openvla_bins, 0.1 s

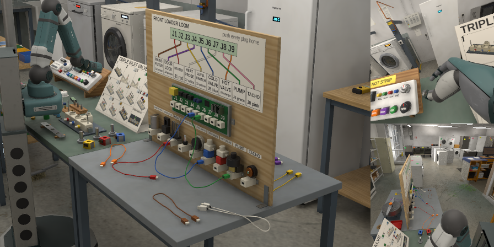R -533 -307 3292, -25 25 93, 97 -1 26, 18, tips 15 24 124, 15 70 125, 6 43 75. Base. Camera 995, -1 -94 -33

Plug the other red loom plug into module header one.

150 133 116 129 142 132 48 128 128 128 128 128 128 128 128 128 128 128 128
